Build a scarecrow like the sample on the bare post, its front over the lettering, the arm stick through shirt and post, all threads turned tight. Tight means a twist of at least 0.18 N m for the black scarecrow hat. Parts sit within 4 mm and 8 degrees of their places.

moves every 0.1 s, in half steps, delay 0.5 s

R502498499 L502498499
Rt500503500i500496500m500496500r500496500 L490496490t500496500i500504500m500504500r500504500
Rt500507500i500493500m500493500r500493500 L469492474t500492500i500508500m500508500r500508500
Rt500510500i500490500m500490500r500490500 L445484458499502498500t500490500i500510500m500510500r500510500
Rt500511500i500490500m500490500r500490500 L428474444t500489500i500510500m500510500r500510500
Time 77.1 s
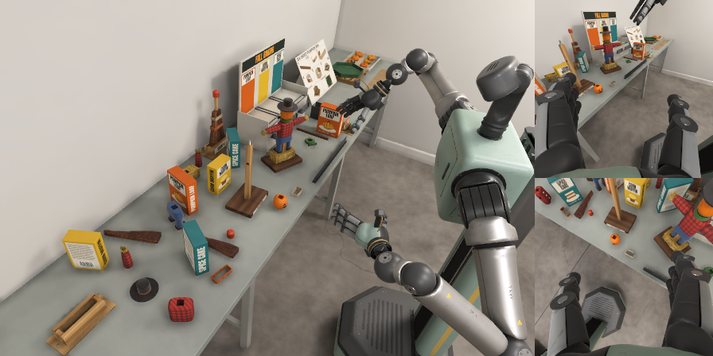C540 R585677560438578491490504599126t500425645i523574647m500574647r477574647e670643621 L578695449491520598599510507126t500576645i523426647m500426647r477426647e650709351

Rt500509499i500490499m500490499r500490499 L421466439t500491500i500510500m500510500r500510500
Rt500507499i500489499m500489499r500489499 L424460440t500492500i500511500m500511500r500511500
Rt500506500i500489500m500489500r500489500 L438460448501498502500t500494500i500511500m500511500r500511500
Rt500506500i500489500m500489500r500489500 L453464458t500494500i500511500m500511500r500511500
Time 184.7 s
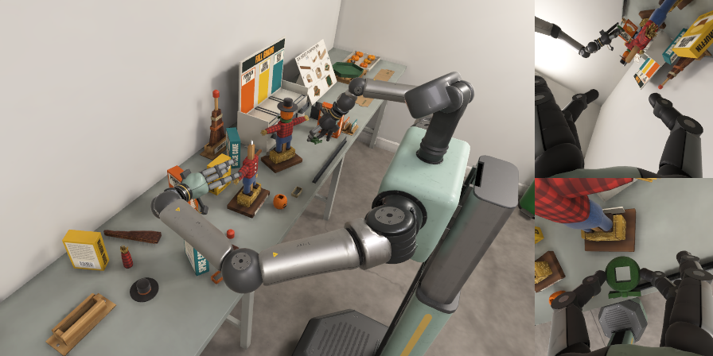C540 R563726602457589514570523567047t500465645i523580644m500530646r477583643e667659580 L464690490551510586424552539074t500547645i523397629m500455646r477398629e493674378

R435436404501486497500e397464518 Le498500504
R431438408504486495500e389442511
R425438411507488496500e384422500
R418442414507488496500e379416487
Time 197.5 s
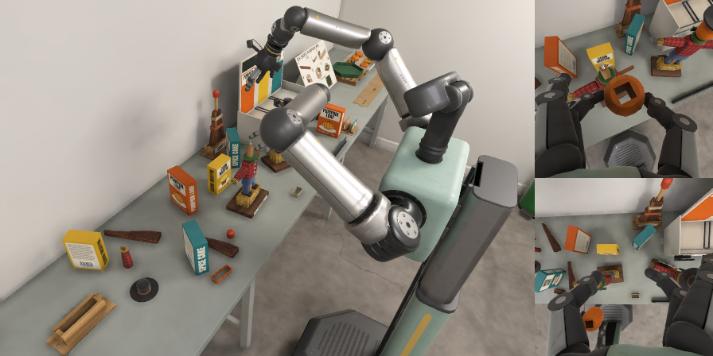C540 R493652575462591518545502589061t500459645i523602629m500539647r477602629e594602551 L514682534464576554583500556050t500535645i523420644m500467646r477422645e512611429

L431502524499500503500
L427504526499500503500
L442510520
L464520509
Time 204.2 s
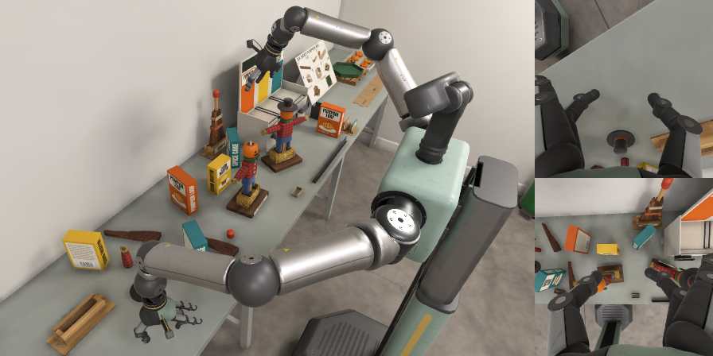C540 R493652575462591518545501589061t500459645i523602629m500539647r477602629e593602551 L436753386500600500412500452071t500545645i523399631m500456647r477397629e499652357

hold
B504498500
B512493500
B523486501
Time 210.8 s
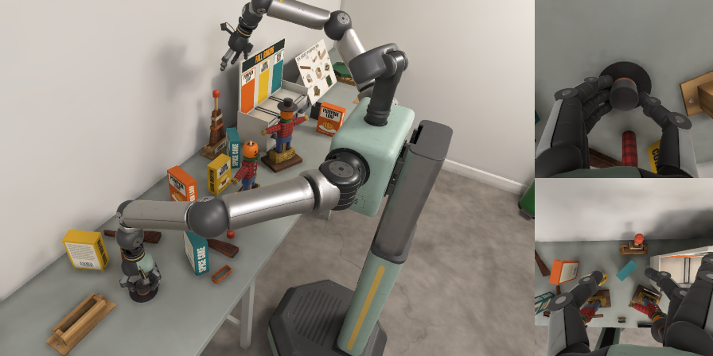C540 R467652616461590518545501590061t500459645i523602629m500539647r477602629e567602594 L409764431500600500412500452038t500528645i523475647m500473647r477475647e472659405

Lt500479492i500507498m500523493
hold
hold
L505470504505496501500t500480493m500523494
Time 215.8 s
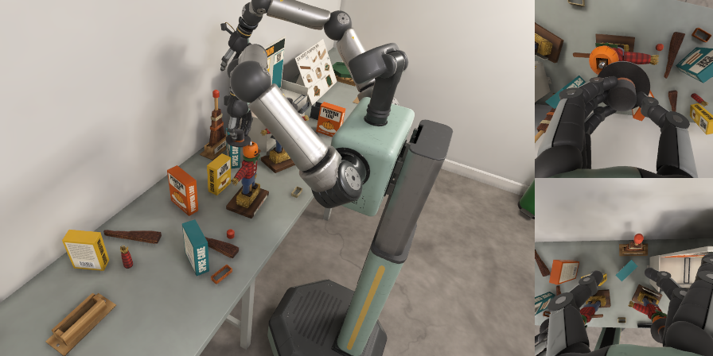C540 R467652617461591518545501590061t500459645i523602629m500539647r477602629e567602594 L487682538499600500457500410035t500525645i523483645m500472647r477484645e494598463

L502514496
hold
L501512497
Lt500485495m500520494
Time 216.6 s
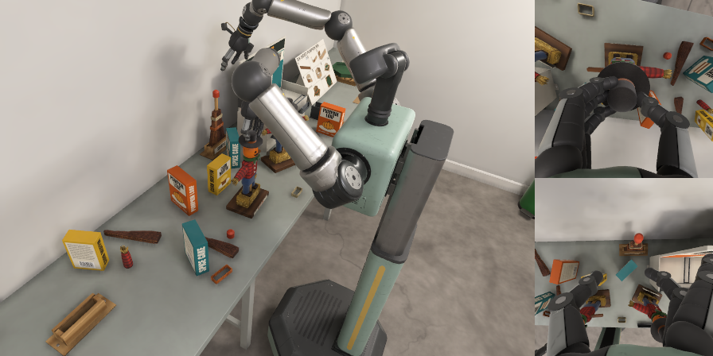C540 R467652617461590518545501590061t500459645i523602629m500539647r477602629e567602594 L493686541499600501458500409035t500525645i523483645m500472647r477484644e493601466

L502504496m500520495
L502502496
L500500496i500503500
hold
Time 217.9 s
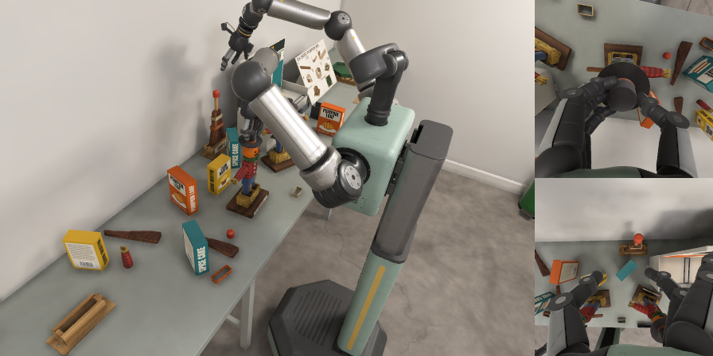C540 R467652617461591518545502590061t500459645i523602629m500539647r477602629e567602594 L493686541500600500457500410035t500525644i523483645m500472647r477484644e493601466

L501506497m500520494
L501504497
L502504496499500498500
L502506496497500499500
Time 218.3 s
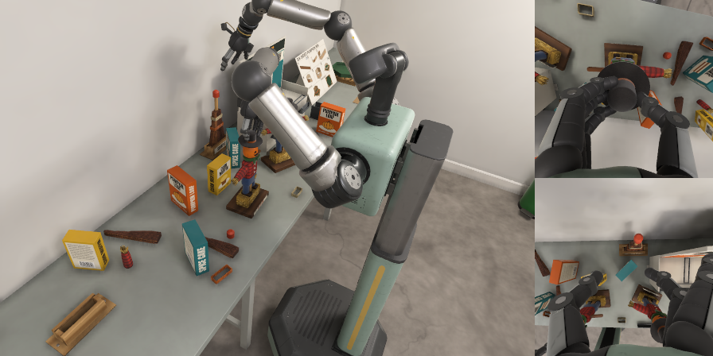C540 R467652617461590518545502590061t500459645i523602629m500539647r477602629e567602594 L493687542500600500457500409035t500525644i523483645m500472647r477484645e493601467

L501506497
L501506497
L501508497499500498500
hold
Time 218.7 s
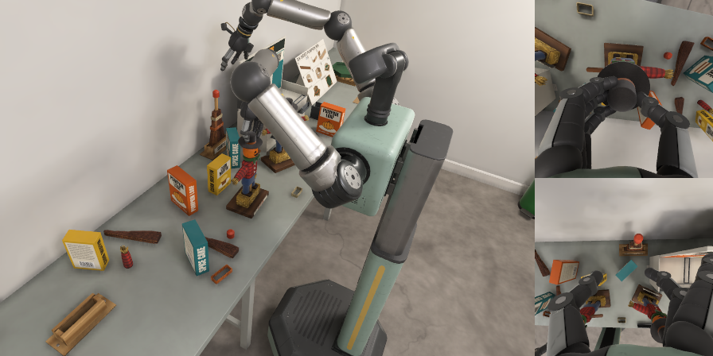C540 R467652617461591518545502590061t500459645i523602629m500539647r477602629e567602594 L493688542500600500457500409035t500525644i523483645m500472647r477484645e492602467

L501508497499500498500
hold
L502506496501500497500
hold
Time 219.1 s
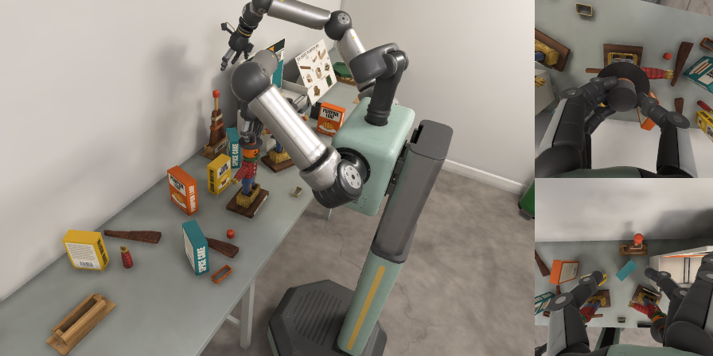C540 R467652617461590518545502590061t500459645i523602629m500539647r477602629e567602594 L493689542500600499457499409035t500525645i523484645m500472647r477484645e492602468

L501498497500500500500
hold
hold
hold
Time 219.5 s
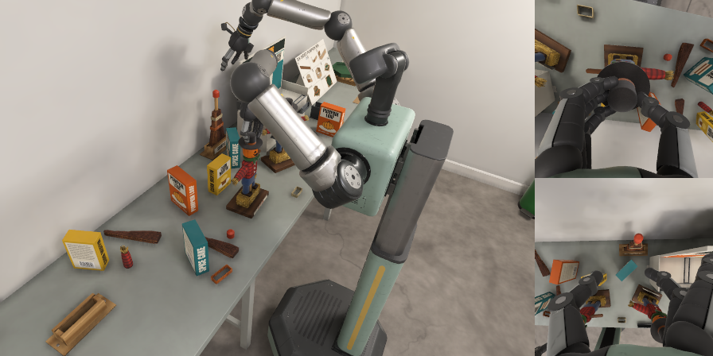C540 R467652617461590518544502590061t500459645i523602629m500539647r477602629e567602594 L493689542502600500458501409035t500525644i523484645m500472647r477484645e492602467

hold
hold
L501502497500526500500
L501504497502564499500
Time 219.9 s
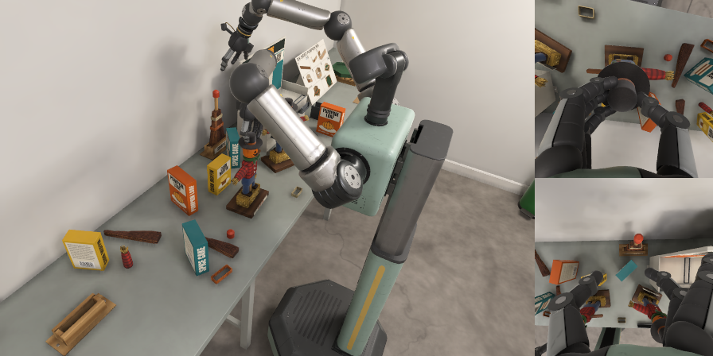C540 R467652617461591518545502590061t500459645i523602629m500539647r477602629e567602594 L493688542502600500458501409035t500525644i523483645m500472647r477484645e492602467

L501506497502586499500
L501506497502592499500
L502506499502590499500
L501506497503592498500
L501506497503592498500r500503498
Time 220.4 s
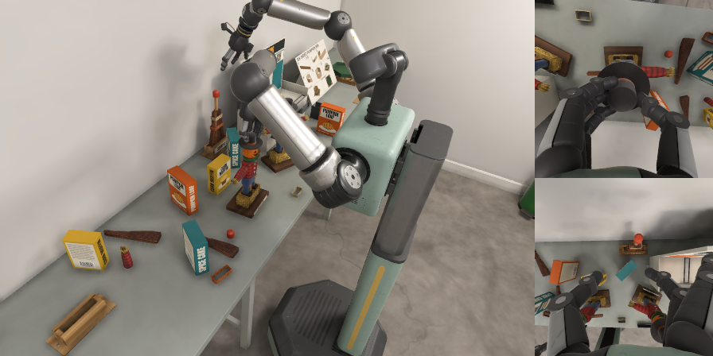C540 R467652617461590518545502590061t500459645i523602629m500539647r477602629e567602594 L493689542502600500432501426035t500525644i523483645m500472647r477484645e493601467

L501504497502592499500
L501504497502592499500
L501506497502592499500
L501506497502592499500t500484495i500504499m500521494r500504499
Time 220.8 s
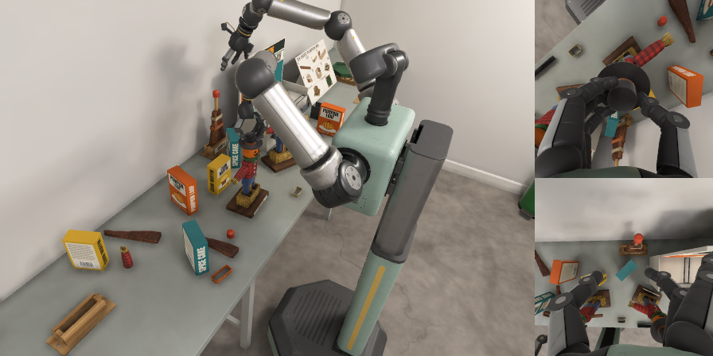C540 R467652617461590518545502590061t500459645i523602629m500539647r477602629e567602594 L492689542502600500401502485035t500525644i523483645m500472647r477484645e496598467

L501504497503592498500t500483495
L501504497503592498500
L500504496502592499500
L500506496502592499500
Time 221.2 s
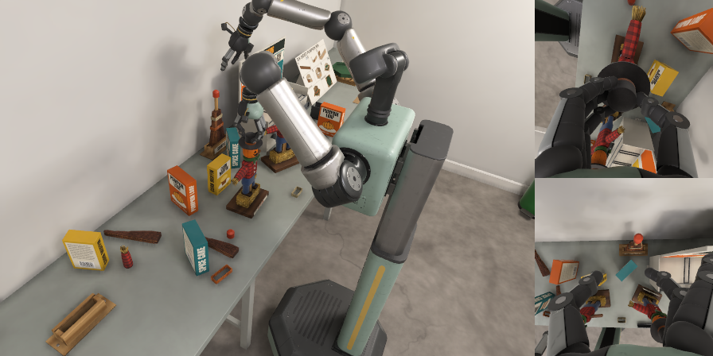C540 R467652617461590518545502590061t500459645i523602629m500539647r477602629e567602594 L493689543502600500410502543035t500525644i523483645m500472647r477484644e500595468

L500504496502592499500
L501504495502592499500
L500506496503592498500t500484495i500503499
L500504496503590498500
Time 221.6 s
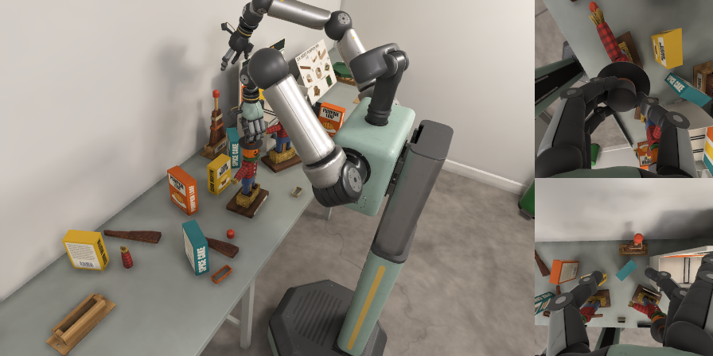C540 R467652617461590518545502590061t500459645i523602629m500539647r477602629e567602594 L493689543502600500457501590035t500525644i523484645m500472647r477484645e504592468

L500504496502590499500
L500504496502592499500
L500504496503592498500
L500506496503592498500
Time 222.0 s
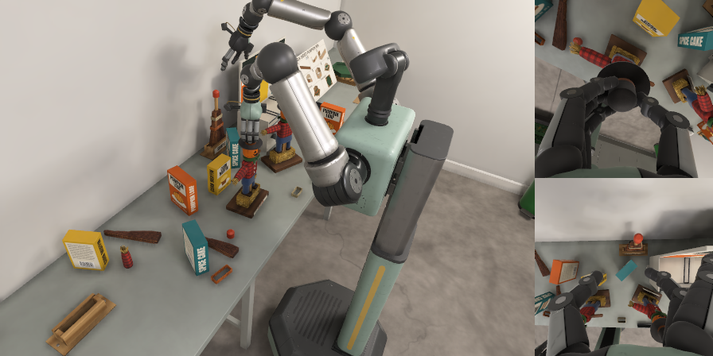C540 R467652617461590518545502590061t500459645i523602629m500539647r477602629e567602594 L493689543502600500523500597035t500525644i523484645m500472647r477484645e509589468

L500504496503592501500t500486496i500501500m500517496r500503499
L500504496502592499500t500494499m500508499r500501500
L500504496502590499500t500500499i500499500m500500501r500499500
L498504497502578499500t500500499m500499500
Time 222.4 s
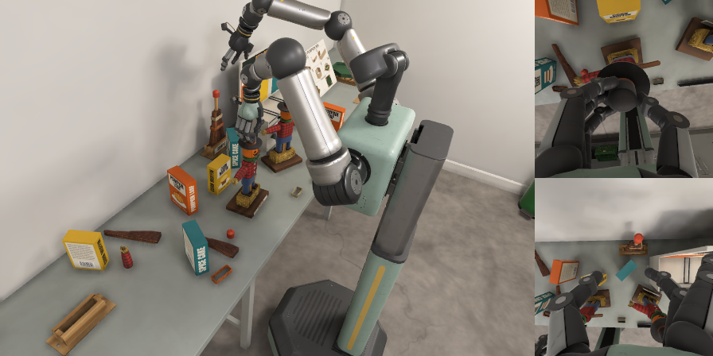C540 R467652617461590518545502590061t500459645i523602629m500539647r477602629e567602594 L493689542502600500584498555035t500525645i523484645m500472647r477484645e514586469

L499504498502544499500t500500499m500499500r500499500
Lt500499500i500498500m500499499r500498500
Lt500501500i500497500m500498500r500497500
Lt500505500i500492501m500495500r500492501
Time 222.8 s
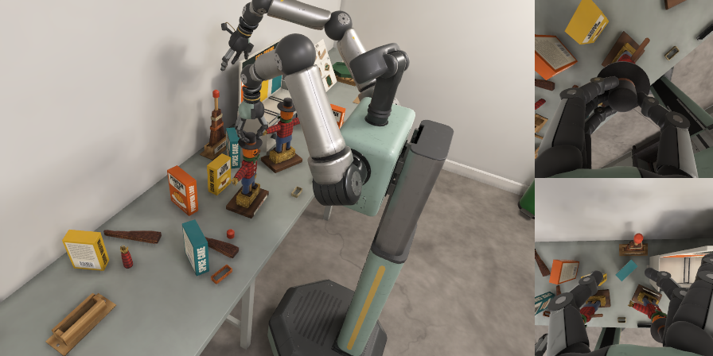C540 R467652617461590518545502590061t500459645i523602629m500539647r477602629e567602594 L493689542502600499600498498037t500526645i523484645m500472647r477484645e520584471

Lt500508500i500487501m500493500r500485501
Lt500509500i500488501m500495500r500487501
Lt500504500i500491501m500498500r500491501
L502498496500498500500t500501500i500495501m500501500
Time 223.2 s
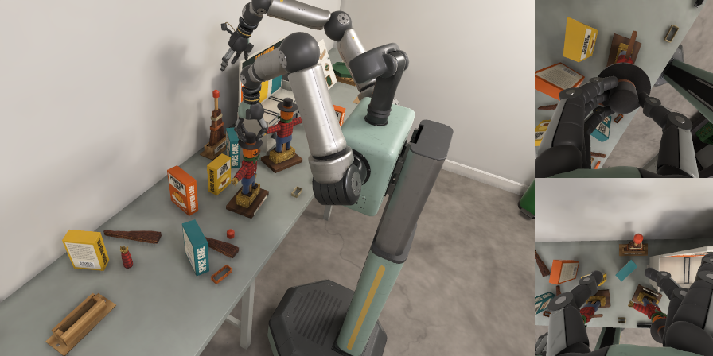C540 R467652617461591518545502590061t500459645i523602629m500539647r477602629e567602594 L493690542502600500598498479040t500528645i523482645m500470647r477482645e521584472

L504498495501464502500m500502500e469510490
L507498496500418504500e425526479
L506498494498390504500e413540481
L501498495498384501500t500499500r500499500e436536493
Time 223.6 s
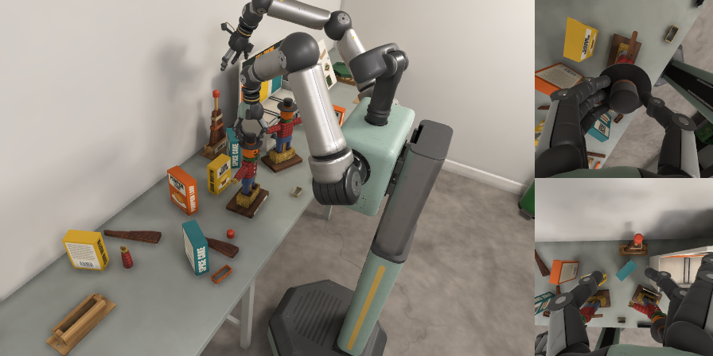C540 R467652617461591518545502590061t500459645i523602629m500539647r477602629e567602594 L493690542502600500598498480053t500536645i523469646m500465647r477468646e521584472

L499500498498382501500
L501498497499382503500
L502498496498382501500
L501500497498382501500
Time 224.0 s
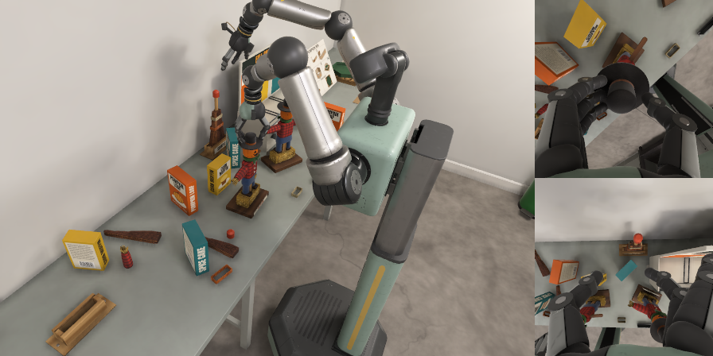C540 R467652617461590518545502590061t500459645i523602629m500539647r477602629e567602594 L494689542501600500592500540051t500535645i523468647m500466647r477468646e509588468

L499500498498382501500
L497500499498382501500
L499500498500382500500e477524504
L500500496501384502500e488514503
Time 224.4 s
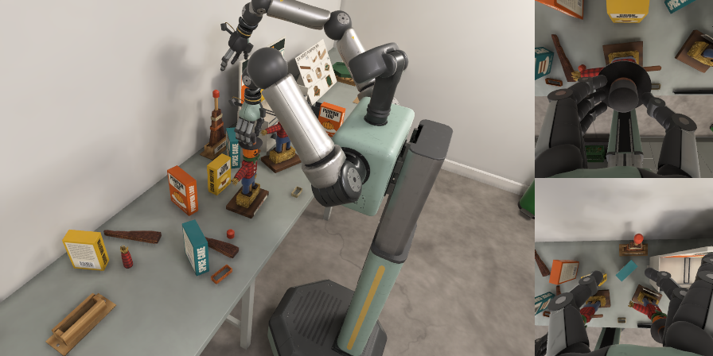C540 R467652617461590518545502590061t500459645i523602629m500539647r477602629e567602594 L494689542500600500537500593051t500535645i523468647m500466647r477467646e501593467

L501498495499382503500
L501498495498384501500
L500500496500418500500
L501500497500464500500
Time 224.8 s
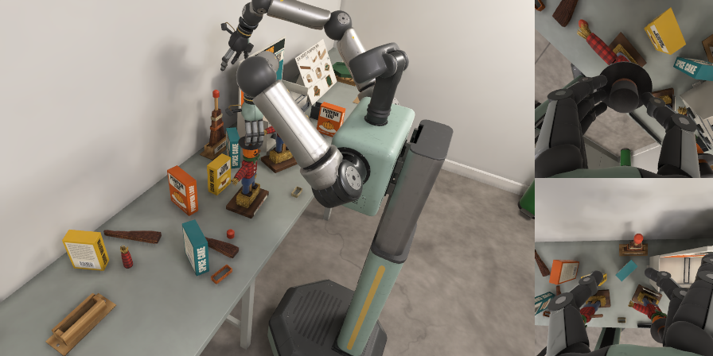C540 R467652617461591518545502590061t500459645i523602629m500539647r477602629e567602594 L493690542500600500452500588051t500535645i523468647m500466647r477467646e495599467

hold
hold
hold
hold
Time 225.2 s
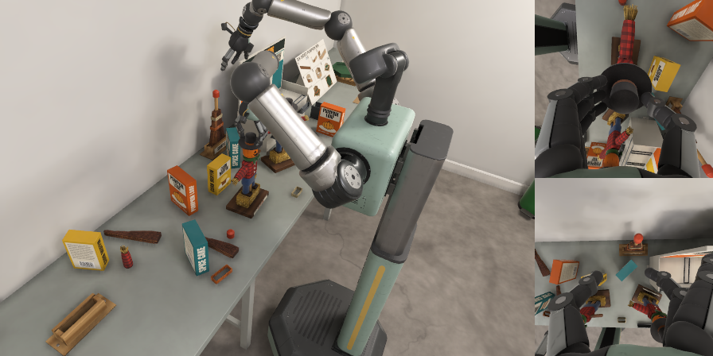C540 R467652617461590518545502590061t500459645i523602629m500539647r477602629e567602594 L493689542500600500404500528051t500535645i523468647m500466647r477467646e491603467

L499500498500460500500e511490503
L497500499500418500500
L499498498500402500500e502500503
L500498496500400500500
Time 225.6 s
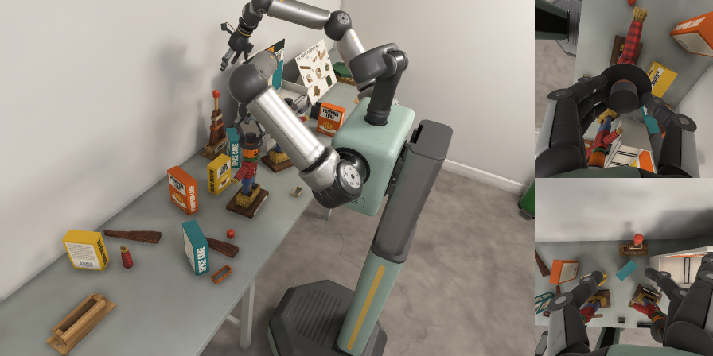C540 R467652617461590518545502590061t500459645i523602629m500539647r477602629e567602594 L493689542500600500403500525051t500535645i523468647m500466647r477467646e491603467

L501496495499402503500e504496502
L501500495498402501500e501500502
L504498495500402500500e501500502
L504500495500400500500e496504500
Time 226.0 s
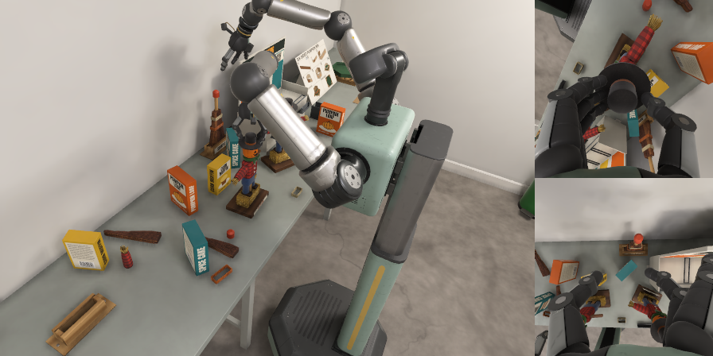C540 R467652617461591518545502590061t500459645i523602629m500539647r477602629e567602594 L492690542500600500403500477051t500535645i523468647m500466647r477467646e492602467

L502498496500402500500e500500500
L504500495500400500500t500499500i500502500m500502500r500501500e498502501
L504498495499402503500t500495500i500505500m500506500r500505500e501500502
L504498495498408501500t500492500i500509500m500509500r500508500e502500503
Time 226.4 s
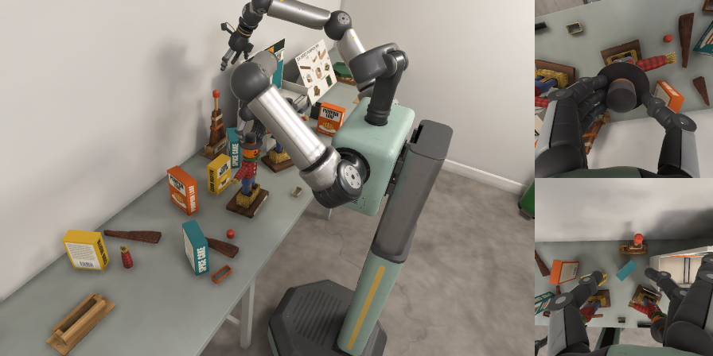C540 R467652617461591518545502590061t500459645i523602629m500539647r477602629e567602594 L493690542500600500444500417051t500535645i523468647m500466647r477467646e492602467

L502498496500442500500t500489500i500510500m500511500r500511500
Lt500495500i500505500m500500499r500504500
Lt500495500i500504500m500498499r500504500
Lt500496499m500505499r500501500
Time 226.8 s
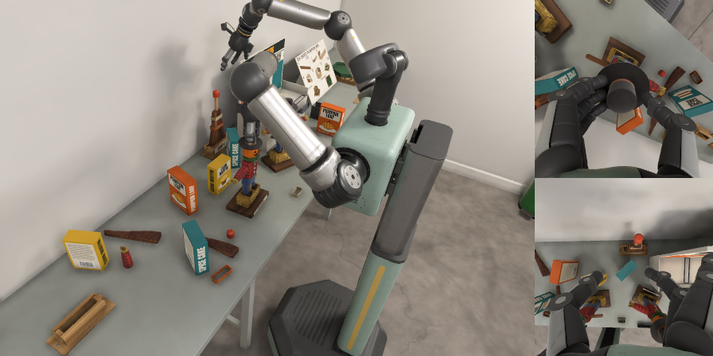C540 R467652617461591518545501590061t500459645i523602629m500539647r477602629e567602594 L493689541500600500515500401048t500534645i523469647m500468647r477468646e492602467

L501500497500508500500t500487496i500506498m500511498r500506499
L501508497500546500500t500479492i500510497m500516497r500510497
L499514498502586499500t500477491i500510496m500516496r500510497e511490503
L497514499502606499500t500477491i500508497m500518495r500509497e518484503
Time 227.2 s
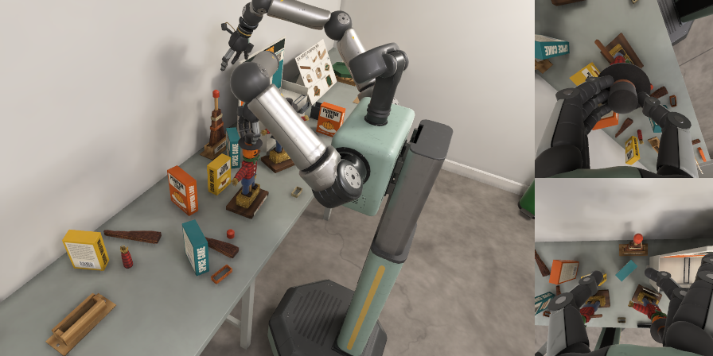C540 R467652617461591518545502590061t500459645i523602629m500539647r477602629e567602594 L493689541500600500539500408039t500527645i523477647m500470647r477476646e492602467

L498510501502612499500i500506498m500519495r500507498e520484507
L497510502500614500500t500479492e520484507
L498510504500614500500e521484509
L499510503502612499500e523484508
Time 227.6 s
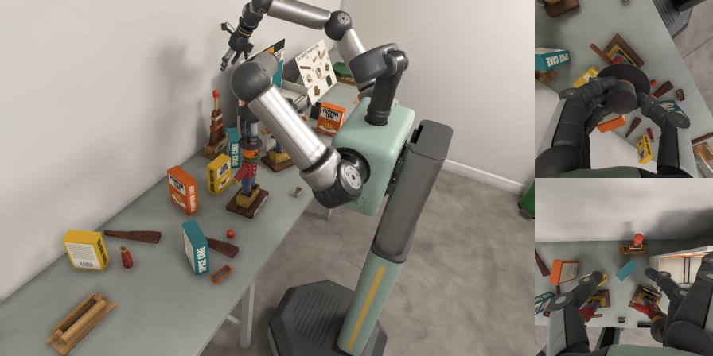C540 R467652617461590518544501590061t500459645i523602629m500539647r477602629e567602594 L493690541500600500508500400035t500524644i523483645m500471647r477481645e493600466

L499510503502612499500
L501508502500612500500
L502508503500612500500
L502508503500612500500e529486513
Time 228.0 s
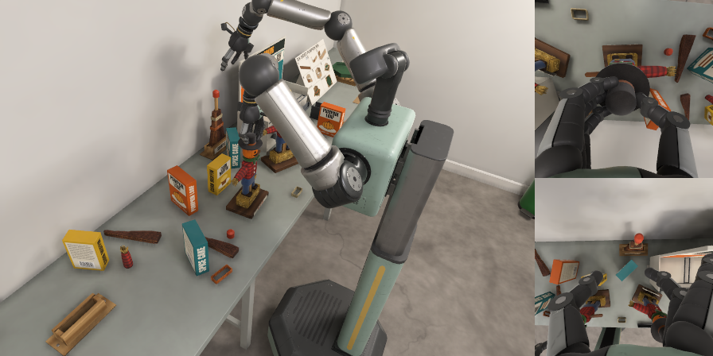C540 R467652617461590518544501590061t500459645i523602629m500539647r477602629e567602594 L492690541500600500432500427034t500523643i523484644m500471647r477482645e499595467

L504508502502612499500e520490511
L505508501499612498500e509498511
L505508501499610498500e499506510
L505508501500612500500e497506506
